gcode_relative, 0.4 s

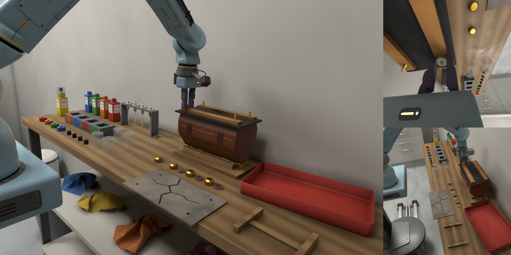R 587 -83 179, 0 0 -100, -100 0 0, 20. Base. Camera -27 -654 350, 72 63 -28, 67 -74 5

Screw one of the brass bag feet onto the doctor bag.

G91 G1 X-0.7 Y-0.3 Z2.5 A0.0 B0.0 C0.0 S33.8
